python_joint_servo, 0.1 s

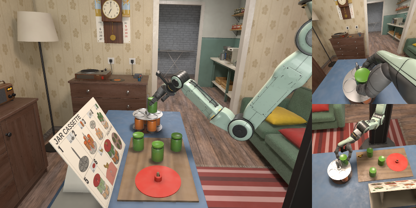R joints 31 19 106 -26 -79 81, 613 -397 197, 62 -15 -77, -24 -97 0, 49, tips 19 22 148, 31 88 150, 7 91 150, -13 52 68. Torso joints 664. Base. Camera 599 692 563, 0 -94 -33, -100 -1 2
arm.servo_j([0.534, 0.338, 1.855, -0.448, -1.387, 1.409])
arm.gripper.move(0.049)
arm.move_thumb(0.019, 0.022, 0.148)
arm.move_index(0.031, 0.088, 0.150)
arm.move_middle(0.007, 0.091, 0.150)
arm.move_ring(-0.013, 0.052, 0.068)
torso.move(0.664)
base.move(0.000, 0.000, 0.000)

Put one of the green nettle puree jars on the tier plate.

arm.servo_j([0.529, 0.328, 1.838, -0.455, -1.362, 1.426])
arm.gripper.move(0.034)
arm.move_thumb(0.022, 0.056, 0.139)
arm.move_index(0.029, 0.072, 0.147)
arm.move_middle(0.007, 0.073, 0.145)
